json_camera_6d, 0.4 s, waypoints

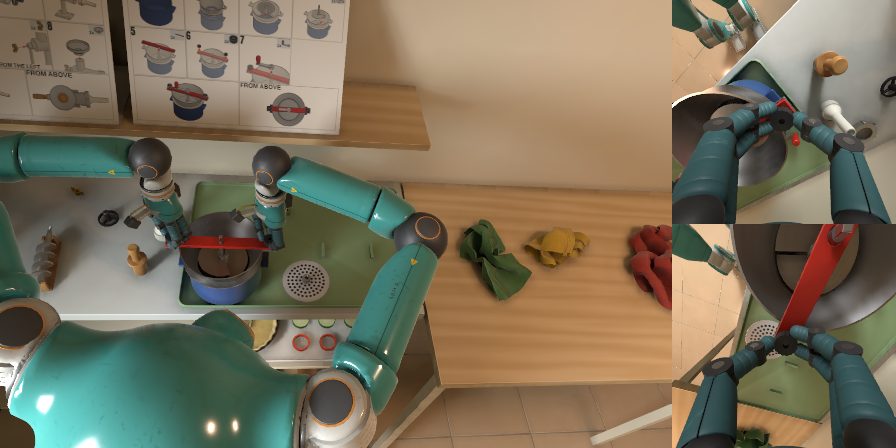R -148 34 1038, -13 60 79, -48 -73 48, 16, tips 0 -17 146, 12 15 146, -12 17 147. L -360 24 1013, -13 60 79, -78 -55 29, 16, tips 0 16 146, 12 -16 146, -12 -17 146. Base. Camera 1033, 13 -60 -79
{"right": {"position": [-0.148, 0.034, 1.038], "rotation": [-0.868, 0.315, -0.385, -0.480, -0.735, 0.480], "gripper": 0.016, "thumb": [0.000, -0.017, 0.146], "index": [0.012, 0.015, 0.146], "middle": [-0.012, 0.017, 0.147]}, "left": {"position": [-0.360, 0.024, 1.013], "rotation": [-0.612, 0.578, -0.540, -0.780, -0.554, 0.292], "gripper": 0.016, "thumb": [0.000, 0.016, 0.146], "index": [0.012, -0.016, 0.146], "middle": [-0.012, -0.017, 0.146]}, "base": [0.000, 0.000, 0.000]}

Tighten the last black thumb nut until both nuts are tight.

{"right": {"position": [-0.148, 0.034, 1.038], "rotation": [-0.897, -0.409, 0.165, 0.422, -0.690, 0.588], "gripper": 0.001, "thumb": [0.000, -0.010, 0.143], "index": [0.012, 0.011, 0.144], "middle": [-0.012, 0.010, 0.144]}, "left": {"position": [-0.358, 0.023, 1.013], "rotation": [-0.990, -0.116, -0.076, 0.046, -0.792, 0.609], "gripper": 0.001, "thumb": [0.000, 0.008, 0.143], "index": [0.012, -0.010, 0.144], "middle": [-0.012, -0.011, 0.144]}, "base": [0.000, 0.000, 0.000]}
